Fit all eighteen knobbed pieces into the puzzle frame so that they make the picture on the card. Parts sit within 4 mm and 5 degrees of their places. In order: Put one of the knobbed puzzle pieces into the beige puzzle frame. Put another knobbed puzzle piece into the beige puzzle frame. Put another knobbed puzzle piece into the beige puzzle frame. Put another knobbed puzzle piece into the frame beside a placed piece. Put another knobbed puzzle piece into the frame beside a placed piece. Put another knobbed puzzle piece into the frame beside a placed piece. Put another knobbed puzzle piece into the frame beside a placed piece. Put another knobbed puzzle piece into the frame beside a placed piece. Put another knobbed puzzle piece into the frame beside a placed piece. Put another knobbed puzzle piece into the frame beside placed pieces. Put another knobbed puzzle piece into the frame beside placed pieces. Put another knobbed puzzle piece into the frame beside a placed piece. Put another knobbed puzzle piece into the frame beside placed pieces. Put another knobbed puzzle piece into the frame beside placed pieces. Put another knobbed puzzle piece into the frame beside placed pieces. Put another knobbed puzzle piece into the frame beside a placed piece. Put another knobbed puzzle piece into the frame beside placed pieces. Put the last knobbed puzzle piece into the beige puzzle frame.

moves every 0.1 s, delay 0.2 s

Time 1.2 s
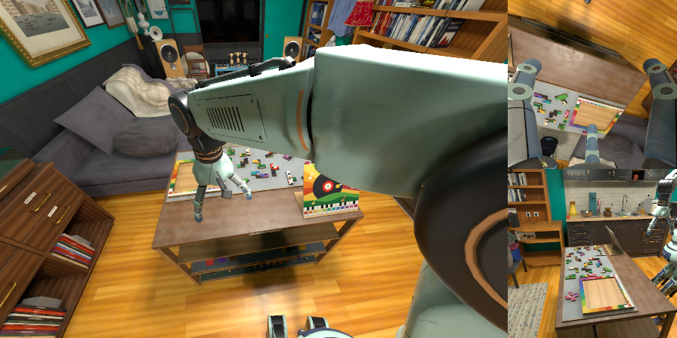C545 R477593319500600500400500505142t500418647i571541647m429541647e536510258

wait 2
B501498500
B501495500
B501492499
B502490499
B503487499
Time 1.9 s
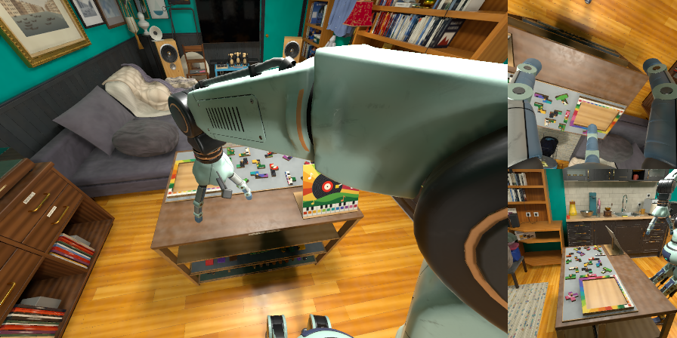C545 R477593319500600500400500505142t500418647i571541647m429541647e536510258

B504485499
B504483498
B504481498
B505478498
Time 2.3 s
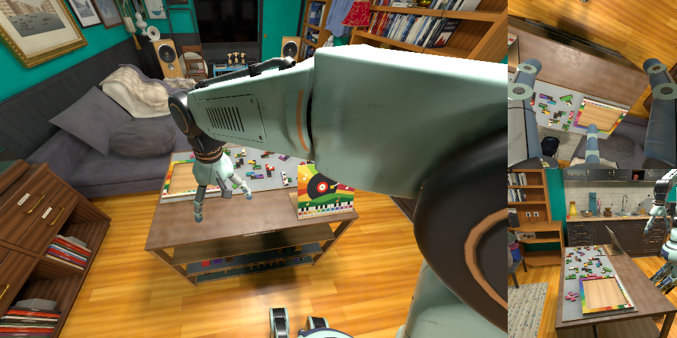C545 R477593319500600500400500505142t500418647i571541647m429541647e536510258

B505476498
B505475498
B506473498
B507471498
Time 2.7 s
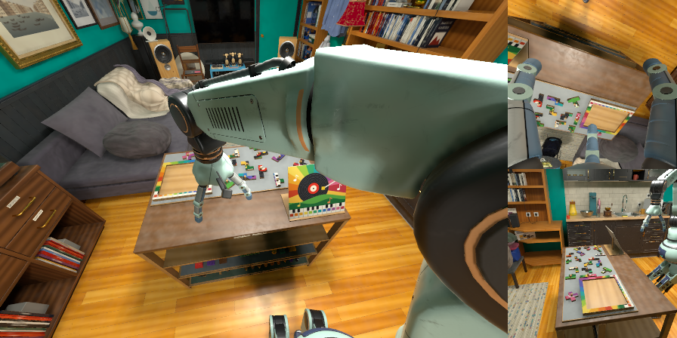C545 R477593319500600500400500505142t500418647i571541647m429541647e536510258

B507469497
B507468497
B508466497
B508464497
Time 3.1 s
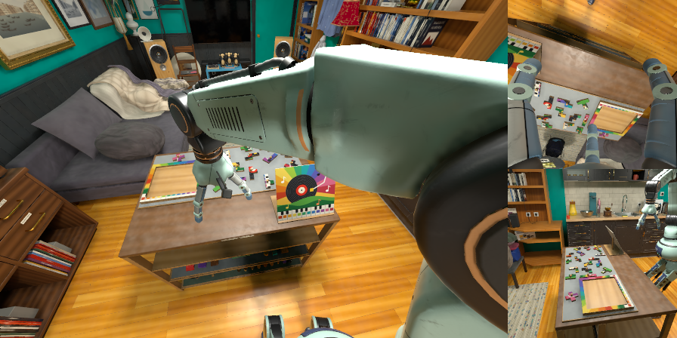C545 R477593319500600500400500505142t500418647i571541647m429541647e536510258

B508463497
B508463497
B508462497
B508462497
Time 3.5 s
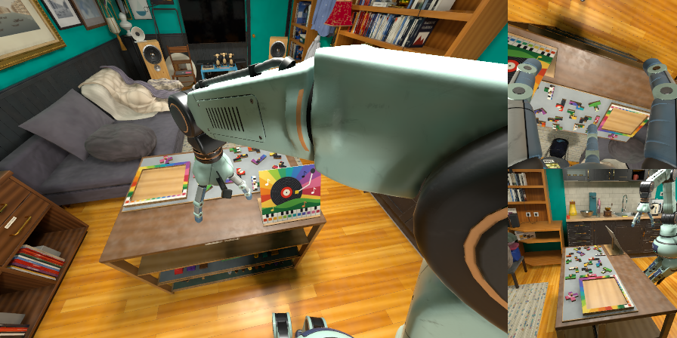C545 R477593319500600500400500505142t500418647i571541647m429541647e536510258

B509461497
B509460497
B509460496
B509459496
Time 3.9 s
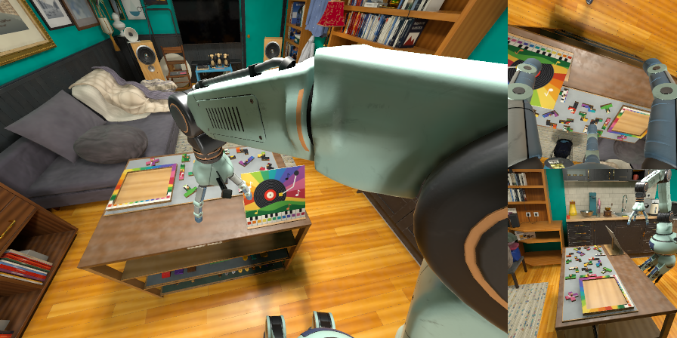C545 R477593319500600500400500505142t500418647i571541647m429541647e536510258

B509459497
B509460497
B509461497
B508462496
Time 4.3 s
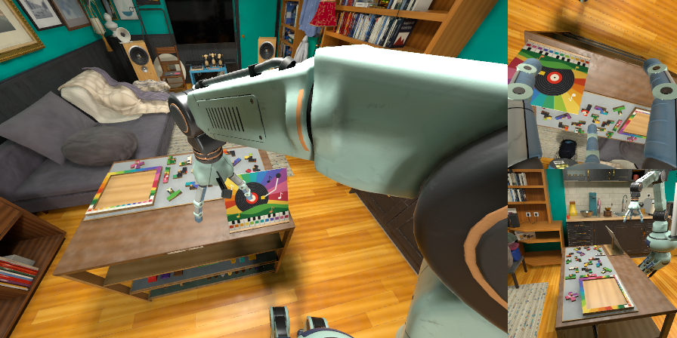C545 R477593319500600500400500505142t500418647i571541647m429541647e535510258

B508462496
B508463497
B508463497
B508464497
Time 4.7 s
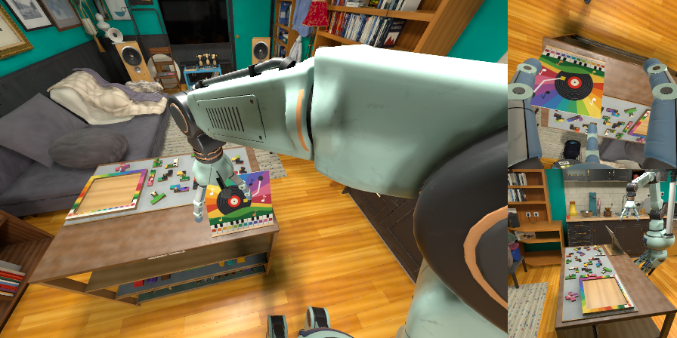C545 R477593319500600500400500505142t500418647i571541647m429541647e536510258

B508465497
B507467498
B507469498
B507471497
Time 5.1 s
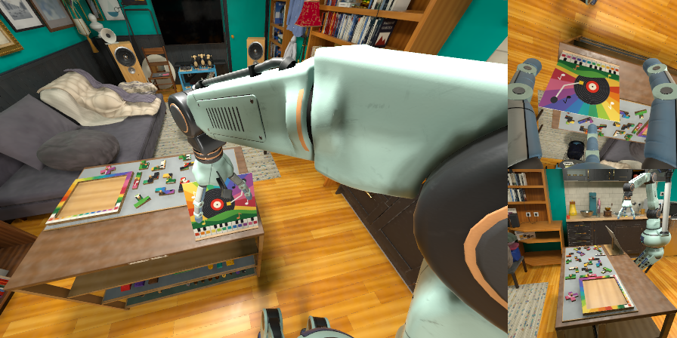C545 R477593319500600500400500505142t500418647i571541647m429541647e536510258

B506472497
B506474498
B506475498
B505478498
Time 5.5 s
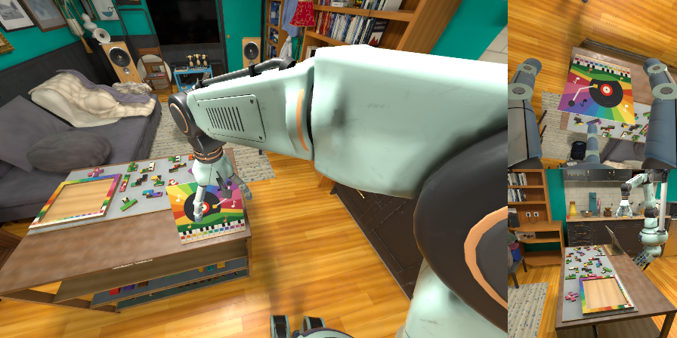C545 R477593319500600500400500505142t500418647i571541647m429541647e536510258

B504480498
B504482499
B503484499
B503487499
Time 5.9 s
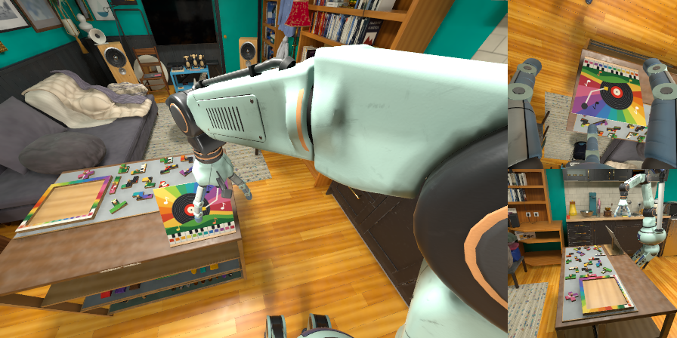C545 R477593319500600500400500505142t500418647i571541647m429541647e536510258

B502490499
B502492499
B501494499
B501496500
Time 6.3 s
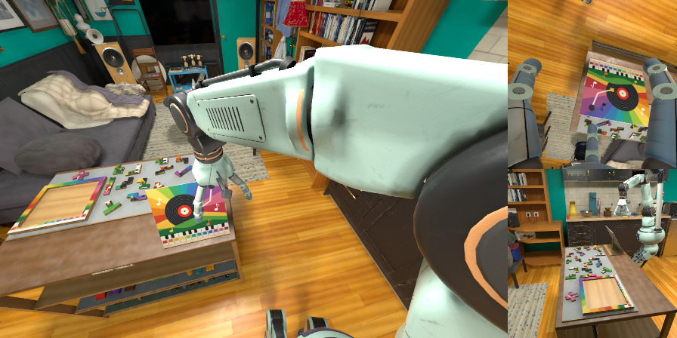C545 R477593319500600500400500505142t500418647i571541647m429541647e536510258

hold
B503498502
B507497504
B511494508
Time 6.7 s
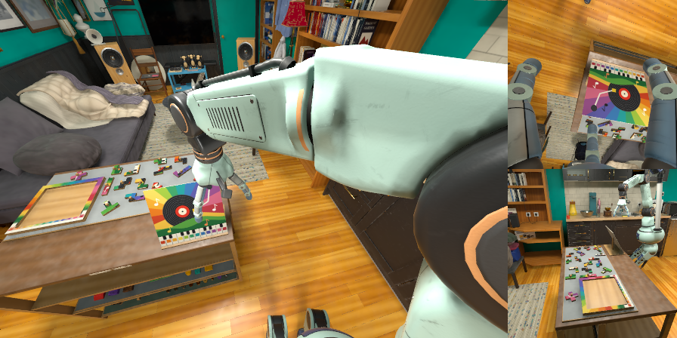C545 R477593319500600500400500505142t500418647i571541647m429541647e536510258

B516491511
B520489514
B524487516
B528485519
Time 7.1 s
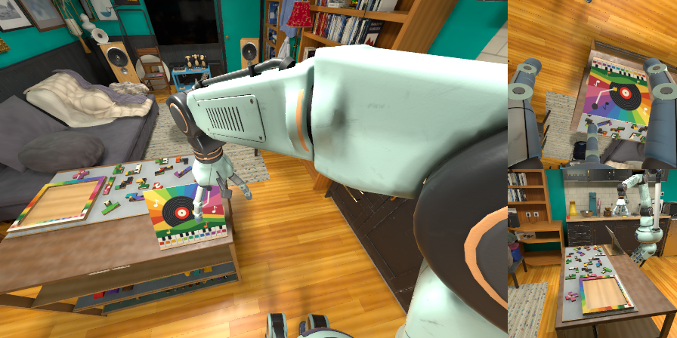C545 R477593319500600501400500505142t500418647i571541647m429541647e536510258

B532483522
B535481524
B539479526
B543478528
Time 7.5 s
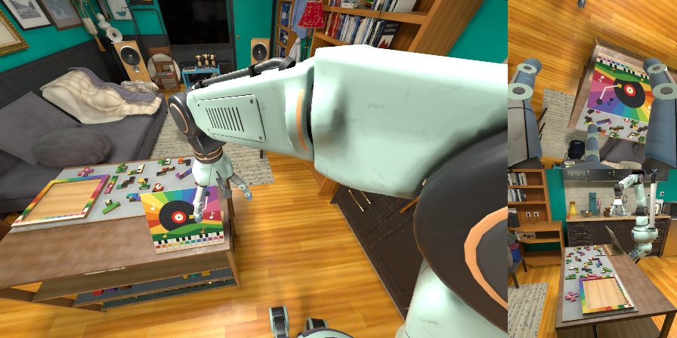C545 R477593319500600501400500505142t500418647i571541647m429541647e536510258

B547476532
B549475534
B552473536
B555472536
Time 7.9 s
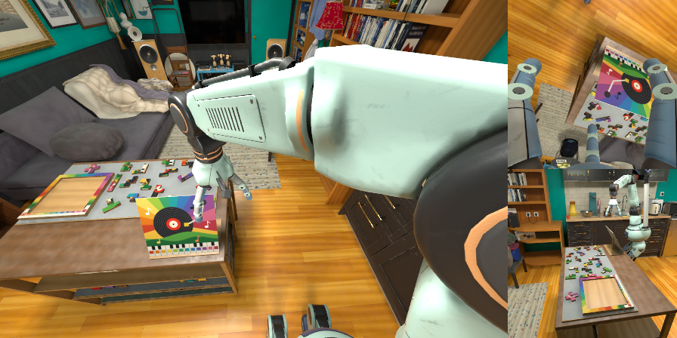C545 R477593319500600501400500505142t500418647i571541647m429541647e536510258

B557471538
B560470540
B561469541
B563468543
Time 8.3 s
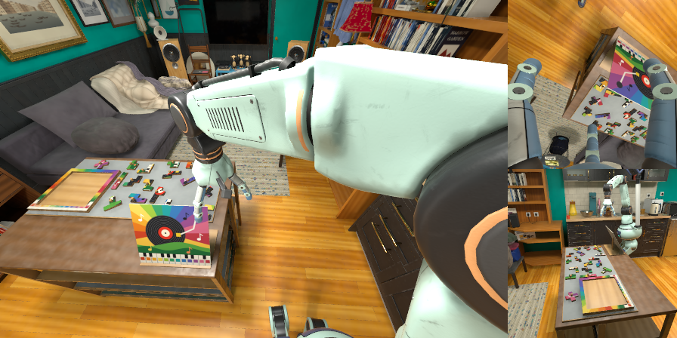C545 R477593319500600500400500505142t500418647i571541647m429541647e536510258

B563468543
B566467544
B567466545
B567466545
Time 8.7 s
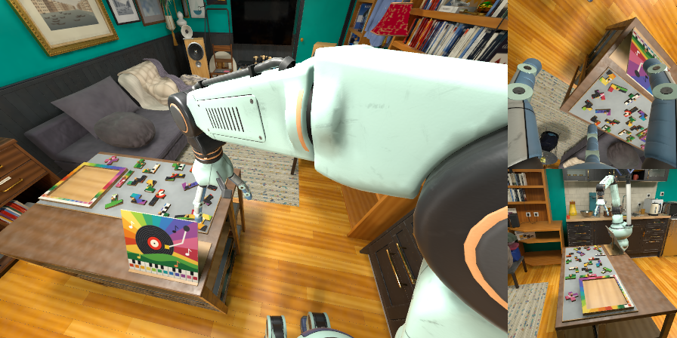C545 R477593319500600501400500505142t500418647i571541647m429541647e536510258

B566467544
B566467544
B566467545
B566467545
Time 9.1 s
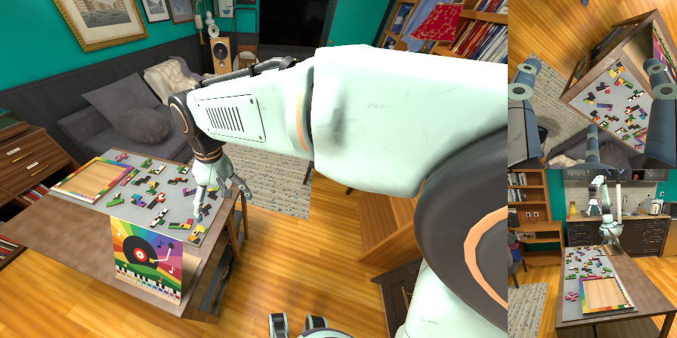C545 R477593319500600501400500505142t500418647i571541647m429541647e536510258

B565467544
B563468542
B562468542
B560469541
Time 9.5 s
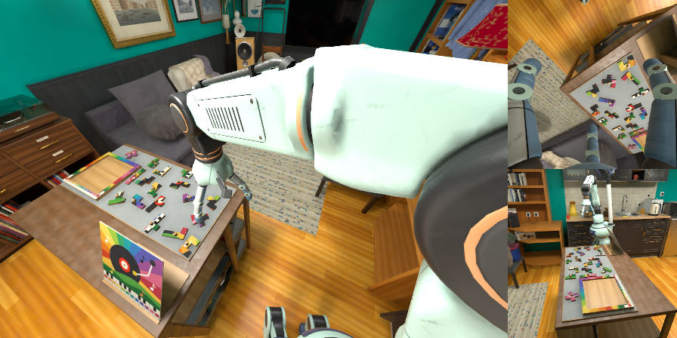C545 R477593319500600500400500505142t500418647i571541647m429541647e536510258

B558470539
B555472537
B553473536
B551474534
